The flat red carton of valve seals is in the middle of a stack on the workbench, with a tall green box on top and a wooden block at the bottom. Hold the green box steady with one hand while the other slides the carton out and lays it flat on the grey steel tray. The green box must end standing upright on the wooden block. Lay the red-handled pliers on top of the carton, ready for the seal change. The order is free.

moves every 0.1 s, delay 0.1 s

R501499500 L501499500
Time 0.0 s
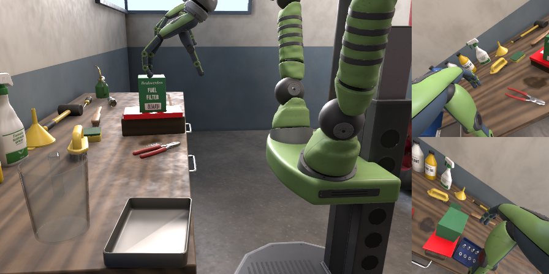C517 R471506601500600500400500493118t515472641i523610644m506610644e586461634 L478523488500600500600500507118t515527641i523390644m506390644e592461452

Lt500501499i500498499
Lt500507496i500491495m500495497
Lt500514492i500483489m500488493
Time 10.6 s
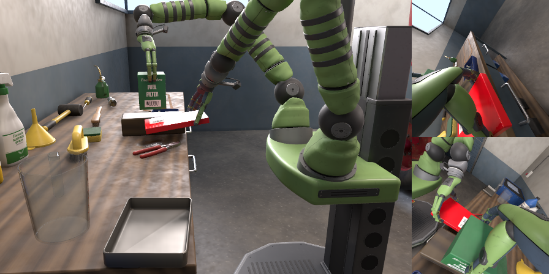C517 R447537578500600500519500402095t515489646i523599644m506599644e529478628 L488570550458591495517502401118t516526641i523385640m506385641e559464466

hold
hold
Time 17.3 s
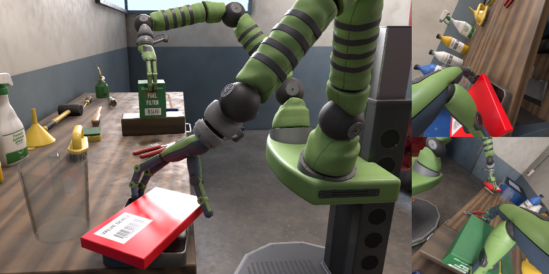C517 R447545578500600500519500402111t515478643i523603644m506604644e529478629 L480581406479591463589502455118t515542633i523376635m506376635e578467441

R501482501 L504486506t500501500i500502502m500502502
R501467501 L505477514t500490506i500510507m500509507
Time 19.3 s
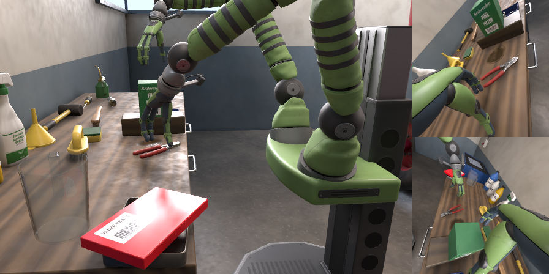C517 R450523588500600500459500409118t515473641i523609644m506610644e550467631 L465570488496599488568494427081t515508643i523412644m506412643e562465455

L486500561505508495500i500499500
L488509551504506496500
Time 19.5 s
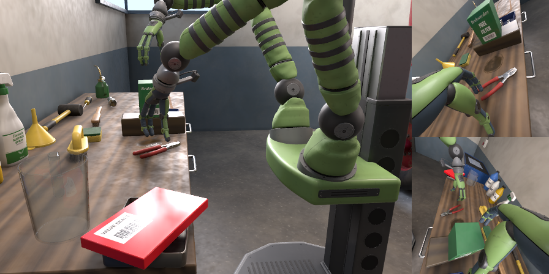C517 R450523588500600500459500409118t515473641i523609644m506610644e550467631 L462570499499600491564494424081t515507643i523412644m506412643e556467458

L492519538503504497500m501500500
L495524521502502498500
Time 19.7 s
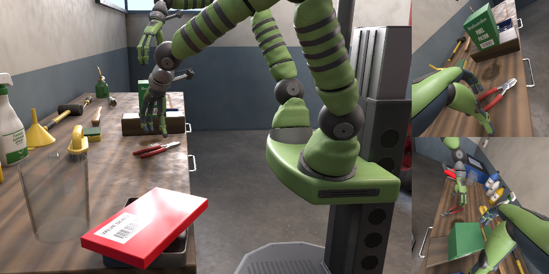C517 R450523588500600500459500409118t515473641i523609644m506610644e550467631 L460571509502600494561494421080t515507644i523412644m505412643e551468461

L498524509
L500516502
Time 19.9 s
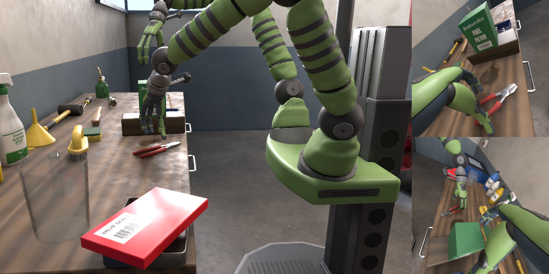C517 R450523588500600500459500409118t515473641i523609644m506610644e550467631 L459575513503600495560494420080t515506644i523412644m506412643e546470463

hold
hold
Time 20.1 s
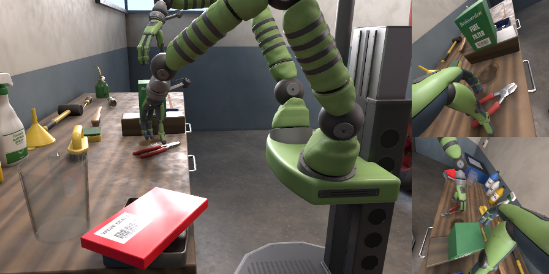C517 R450523588500600500459500409118t515473641i523609644m506610644e550467631 L459579514504600495560494420080t515506644i523412644m506412643e544472463

hold
hold
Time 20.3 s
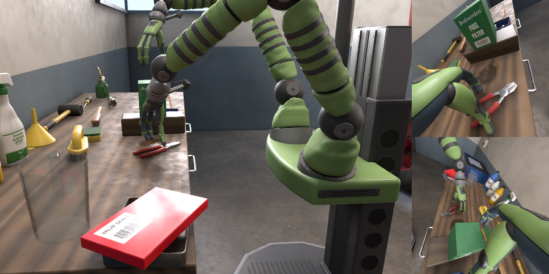C517 R450523588500600500459500409118t515473641i523609644m506610644e550467631 L459579514503600495559494420080t515506644i523412644m506412643e544472463

hold
hold
L501500499
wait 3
L501506501500501500500
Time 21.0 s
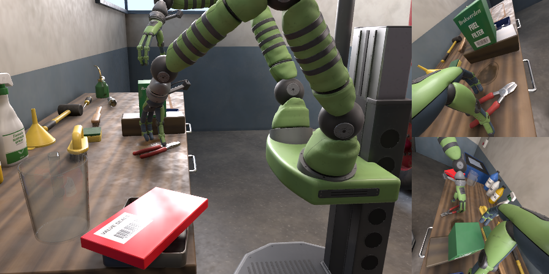C517 R450523588500600500459500409118t515473641i523609644m506610644e550467631 L459579514503600495559494420080t515506644i523412644m506412643e544472463

L501512502
L501519502
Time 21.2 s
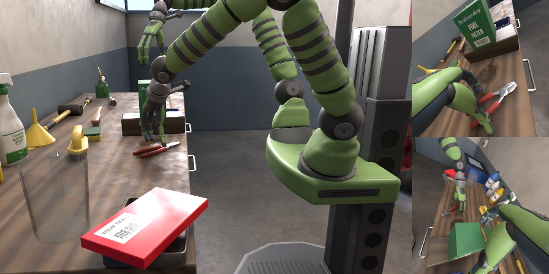C517 R450523588500600500459500409118t515473641i523609644m506610644e550467631 L459580514503600495559494419080t515506644i523412644m506412643e544472463

L501521501
L501518501
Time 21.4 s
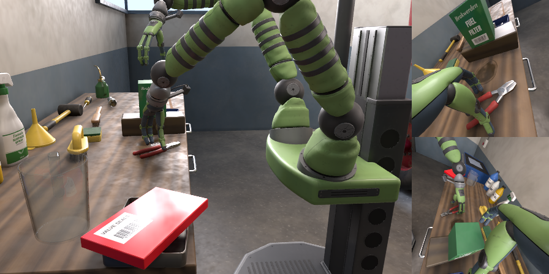C517 R450523588500600500459500409118t515473641i523609644m506610644e550467631 L459584514504600495559494419080t515506644i523412644m506412643e542473463

L501513500
L501506500
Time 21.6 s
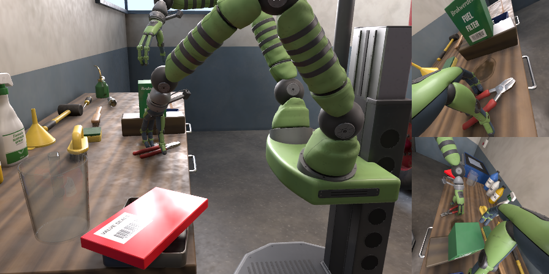C517 R450523588500600500459500409118t515473641i523609644m506610644e550467631 L459587515504600495559494419080t515506644i523412644m506412643e540474463

hold
L501504499500501500500
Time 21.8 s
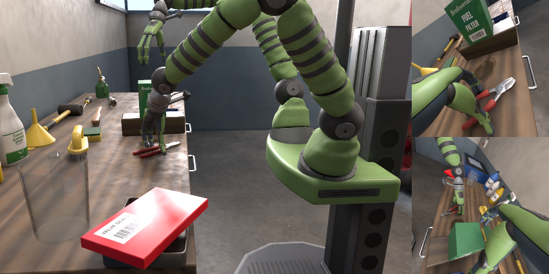C517 R450523588500600500459500409118t515473641i523609644m506610644e550467631 L459587515503600496559495419079t515506644i523412643m506412643e539475462

hold
Li501498501m500498501
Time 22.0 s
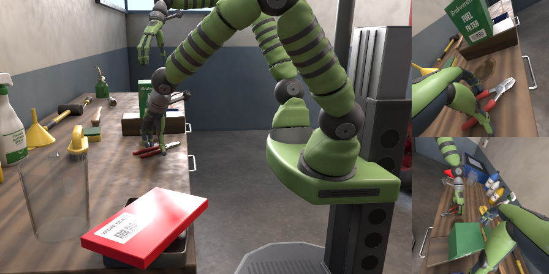C517 R450523588500600500459500409118t515473641i523609644m506610644e550467631 L459587515502600497558496419079t515506644i523413643m506413643e539475462

hold
Lt500495501i500505501m500504501
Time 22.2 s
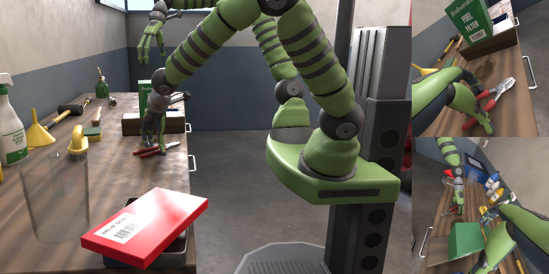C517 R450523588500600500459500409118t515473641i523609644m506610644e550467631 L458587515502600497558496419079t515506644i523413643m506413643e539475461

hold
Lt500495501i500505500m500505500
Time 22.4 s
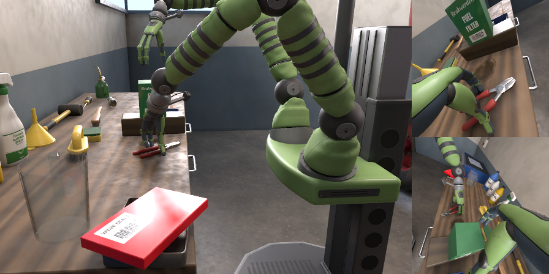C517 R450523588500600500459500409118t515473641i523609644m506610644e550467631 L458587515502600497558496419076t515504644i523414644m506413644e539475461

Lt499495501i500505500m500505500
Lt499495501i500505500m500505500
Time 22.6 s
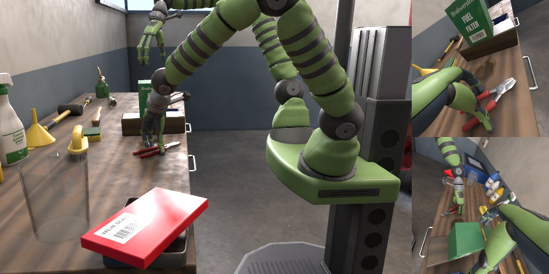C517 R450523588500600500459500409118t515473641i523609644m506610644e550467631 L458587515502600497558497419071t515501645i523415644m506416644e539475461

L503503498t500495501m500505500
Lt500496500m500505500
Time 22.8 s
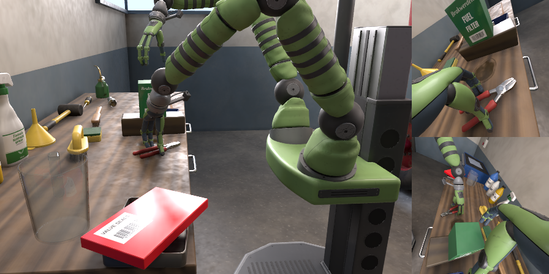C517 R450523588500600500459500409118t515473641i523609644m506610644e550467631 L458587515502600497558497419066t515498645i523415644m506419644e539475461

Lt500496500i500505500m500505500
Lt500496500m499500500
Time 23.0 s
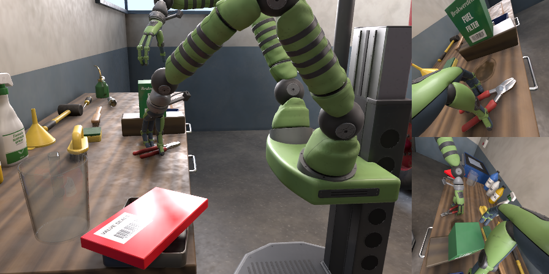C517 R450523588500600500459500409118t515473641i523609644m506610644e550467631 L458587515502600497558496419062t515496646i523416644m506421644e539475461

Lt500495500i500505500m500499500
Lt500495500i500505500m500499500
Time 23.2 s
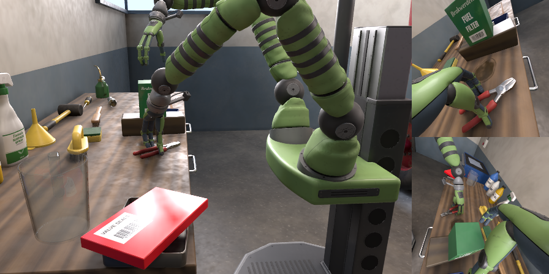C517 R450523588500600500459500409118t515473641i523609644m506610644e550467631 L458587515502600497558496419058t515492646i523417643m506422644e539475461

Lt500495500
Lt500495500i500505500
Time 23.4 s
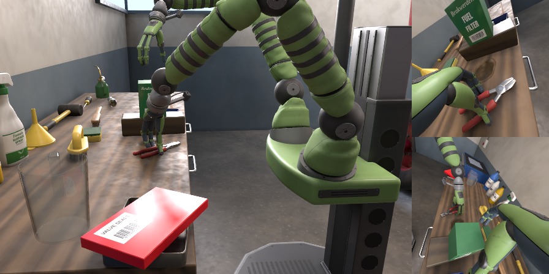C517 R450523588500600500459500409118t515473641i523609644m506610644e550467631 L458587515502600497558496419054t515488646i523418643m506421644e539475461

Lt500501500i500505500
hold
Lt500499500i500500501
Lt500485501i499506499m500503499
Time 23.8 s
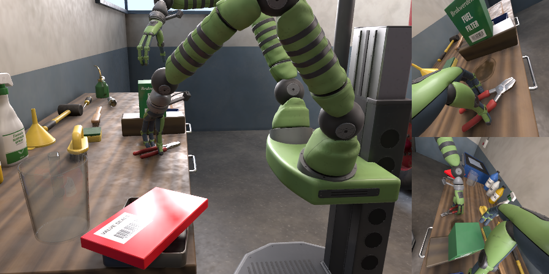C517 R450523588500600500459500409118t515473641i523609644m506610644e550467631 L458587515502600497558496419053t515489646i523421643m506421644e539475461

Lt501473501i498514498m500508498
Lt501465499i498521495m500511497
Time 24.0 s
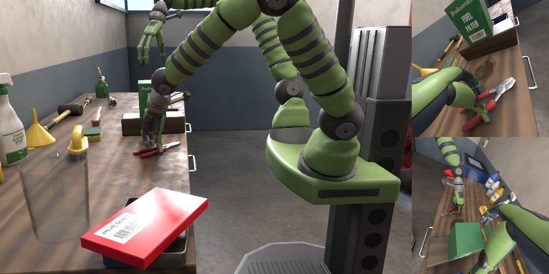C517 R450523588500600500459500409118t515473641i523609644m506610644e550467631 L458587515502600497558496419050t515485647i523420643m506421643e539475461

Lt502468499m500512497
Lt502468499i499522495m500513497
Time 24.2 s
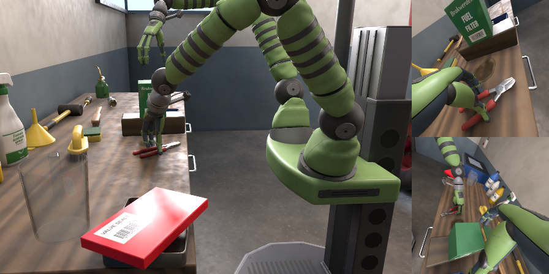C517 R450523588500600500459500409118t515473641i523609644m506610644e550467631 L459587515503600497558496419047t514483647i523421643m506421643e539475461

hold
Li498521496
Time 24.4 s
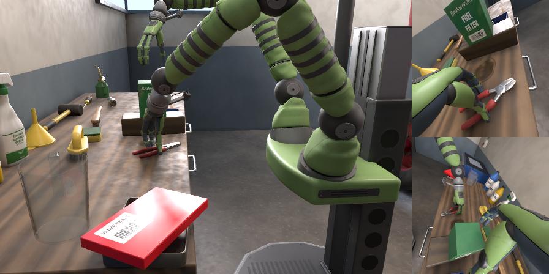C517 R450523588500600500459500409118t515473641i523609644m506610644e550467631 L459587515503600496558495419047t514483647i523421643m506421643e539475461

hold
hold
L502497499
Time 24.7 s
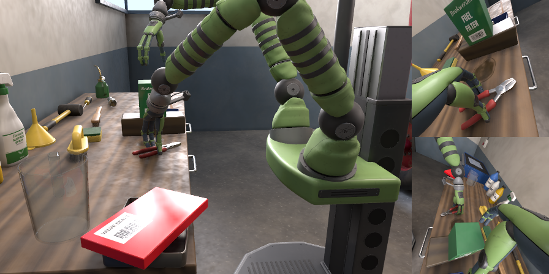C517 R450523588500600500459500409118t515473641i523609644m506610644e550467631 L459587515503600496558495419047t514483647i523421643m507421643e539475462

L502490498
L502476498
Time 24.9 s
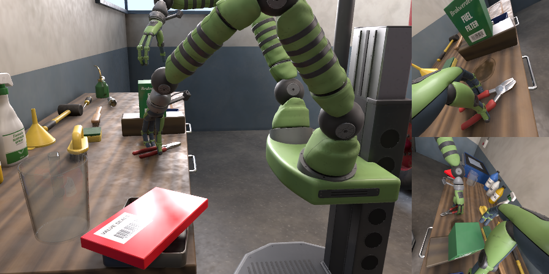C517 R450523588500600500459500409118t515473641i523609644m506610644e550467631 L459587515503600496558495419047t514483647i523421643m507421643e539475462

L501462495500499500500
L503459480500498500500t505469499m499513497
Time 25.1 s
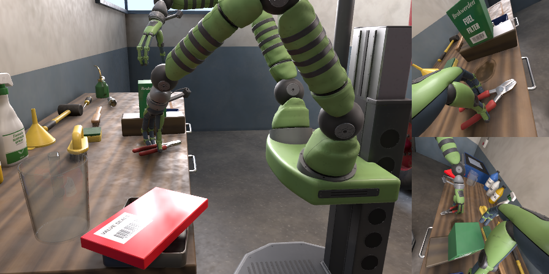C517 R450523588500600500459500409118t515473641i523609644m506610644e550467631 L459583514503600496558495419047t514483647i523422644m507421643e541474462

L505465462500496500500
L507477445500495500500
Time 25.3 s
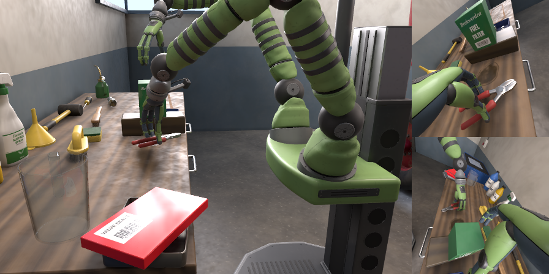C517 R450523588500600500459500409118t515473641i523609644m506610644e550467631 L459576511503600496559495419047t514483647i523422644m506421644e545472461

L508486435500494500500
L509491430500494500500
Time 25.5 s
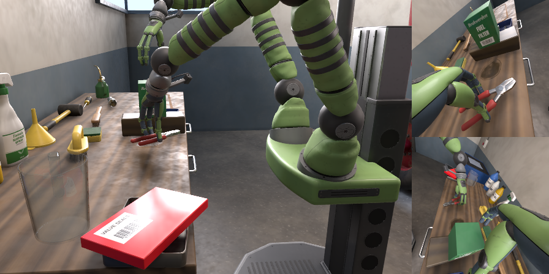C517 R450523588500600500459500409118t515473641i523609644m506610644e550467631 L460573502503600496562495421047t515483647i523422644m506421644e550470458

L509493429500494500500
L509494429500494500500
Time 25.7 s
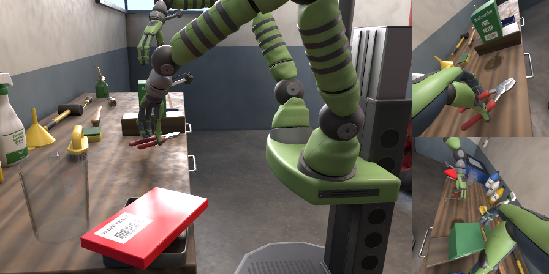C517 R450523588500600500459500409118t515473641i523609644m506610644e550467631 L461572490503600496564495424047t515483647i523422644m506421644e554469454

L509494430500494500500
L509494430499494500500
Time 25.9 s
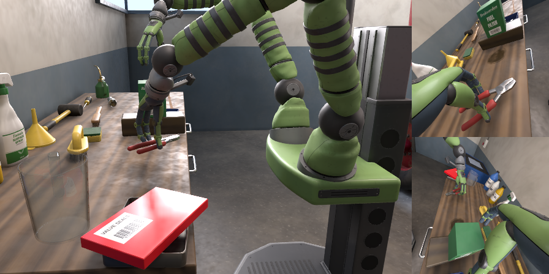C517 R450523588500600500459500409118t515473641i523609644m506610644e550467631 L463571478503600497567495426047t515483647i523422644m506421644e558469450

L509494430499494500500
L509494430500494500500
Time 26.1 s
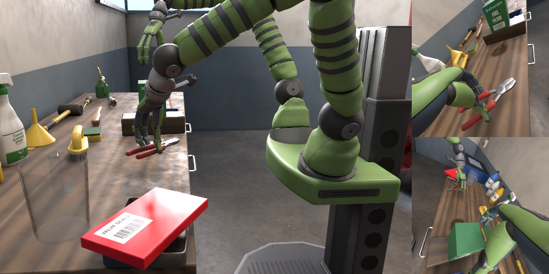C517 R450523588500600500459500409118t515473641i523609644m506610644e550467631 L464570466503600496570495428047t515483647i523422644m506421644e561469447

L509494429500494500500
L509494429500494500500
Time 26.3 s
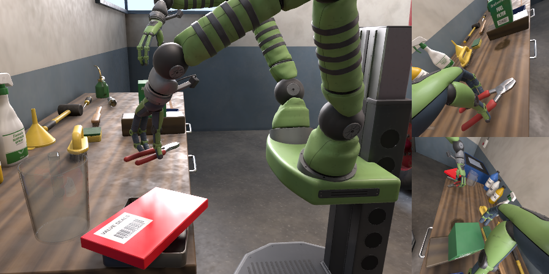C517 R450523588500600500459500409118t515473641i523609644m506610644e550467631 L465569454503600497572495431047t515483647i523422644m506421644e563469445

L509494430499494500500
L509494431500494500500
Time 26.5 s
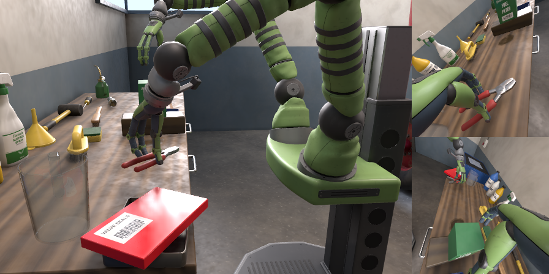C517 R450523588500600500459500409118t515473641i523609644m506610644e550467631 L467568442504600497575495433047t515483647i523422644m506421644e564470442

L509494430500494500500
L509494430500494500500
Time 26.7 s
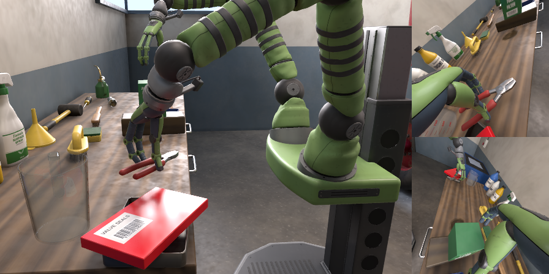C517 R450523588500600500459500409118t515473641i523609644m506610644e550467631 L468568430504600497577495436047t515483647i523422644m506421644e565471440

L509494430499494500500t502469499
L509494430499493500500
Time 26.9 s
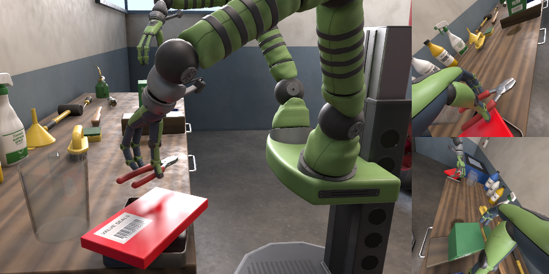C517 R450523588500600500459500409118t515473641i523609644m506610644e550467631 L469567418504600497579495439047t515483647i523422644m506421644e564472437

L508495431500494500500
L508498436500494500500
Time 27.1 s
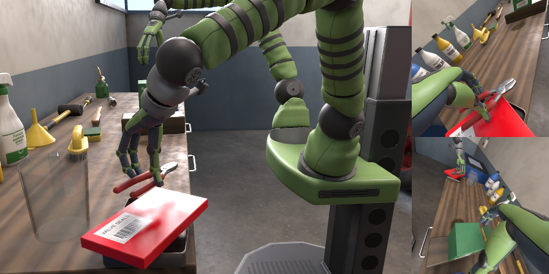C517 R450523588500600500459500409118t515473641i523609644m506610644e550467631 L470566406504600497581495442047t515483647i523422644m506421644e563474435

L508503444500495500500
L506512463
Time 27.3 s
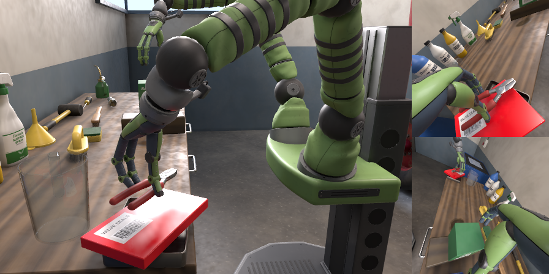C517 R450523588500600500459500409118t515473641i523609644m506610644e550467631 L471566395504600498583495445047t515483647i523422644m506421644e562477432

L503521480499498500500
L501523493
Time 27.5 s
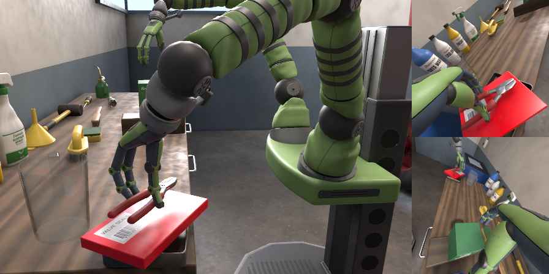C517 R450523588500600500459500409118t515473641i523609644m506610644e550467631 L472568389504600498584495446047t514483647i523422644m506421644e560480429

L501518499
L501510501
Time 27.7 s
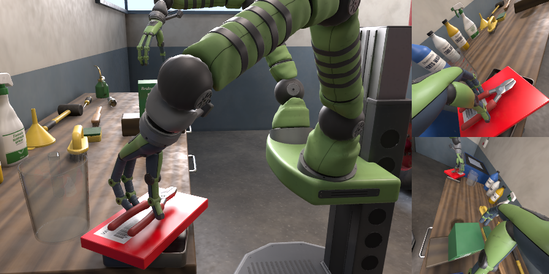C517 R450523588500600500459500409118t515473641i523609644m506610644e550467631 L472573387505600497584495447047t514483647i523422644m506421644e559481427

hold
L501500501
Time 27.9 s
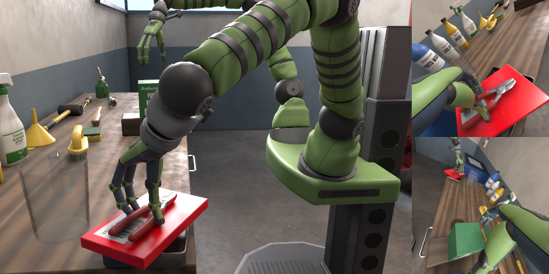C517 R450523588500600500459500409118t515473641i523609644m506610644e550467631 L472575387504600497584495447047t514483647i523422644m506421644e558482427

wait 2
Lt501484501i499511499m500506499
Lt500499500i500500501m500501500
Lt500501500i500499500m500499500
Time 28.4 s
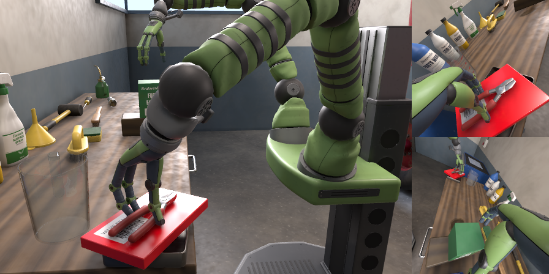C517 R450523588500600500459500409118t515473641i523609644m506610644e550467631 L472575387504600497585495447048t514484647i523421644m506421644e558482427

Lt500501500i500498500m500498500
Lt500501500i500498499m500498500
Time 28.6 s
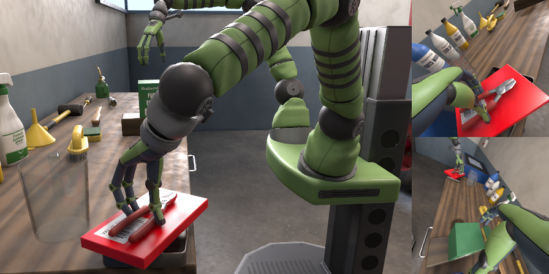C517 R450523588500600500459500409118t515473641i523609644m506610644e550467631 L472575388504600497585495447051t514485647i523420644m506420644e558482427

Lt500502500i500497500m500497500
Lt501514499i500491500m500492500
Lt501524496i500487500m500487500
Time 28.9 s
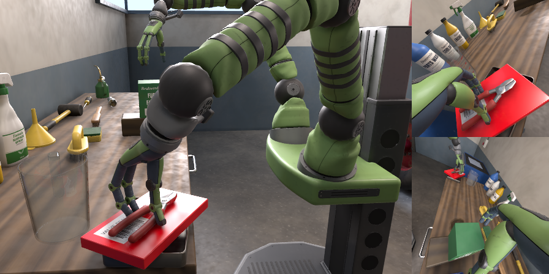C517 R450523588500600500459500409118t515473641i523609644m506610644e550467631 L472575388504600497585495447054t514487647i523418644m506418644e558482427

Lt501524496i500480500m500481500
Li500481499m500484499
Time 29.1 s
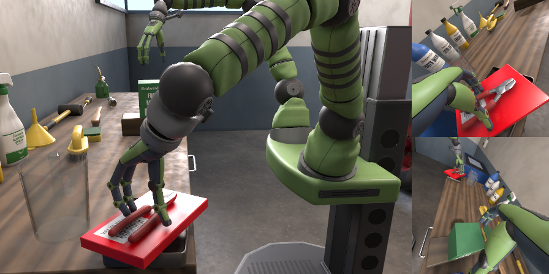C517 R450523588500600500459500409118t515473641i523609644m506610644e550467631 L472574388504600497585495447078t515502645i523409644m506410644e558482427

Li500485499m500487499
Lt500502500i500495499m500492499
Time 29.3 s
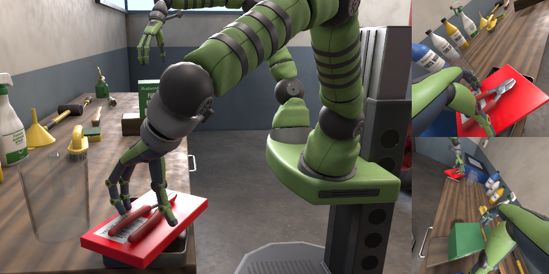C517 R450523588500600500459500409118t515473641i523609644m506610644e550467631 L472574388504600497585495447099t515512643i523396643m506399643e558482427

Li500505500
Li500509501
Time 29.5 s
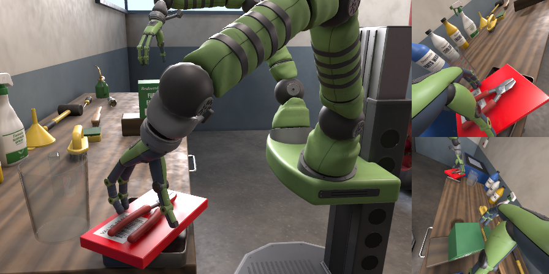C517 R450523588500600500459500409118t515473641i523609644m506610644e550467631 L472575388504600497585495447103t515511646i523393643m506395643e558482427

Lt500501498i500509501m500500501
Lt499504498i500507500m500501501
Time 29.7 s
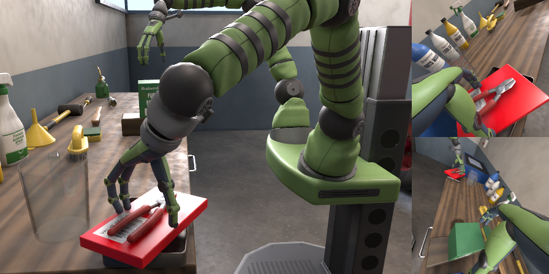C517 R450523588500600500459500409118t515473641i523609644m506610644e550467631 L472575388504600497585495447101t515512643i523399643m506394643e558482427

Lt500501500i500506500m500504501
Lt500504499m500505501
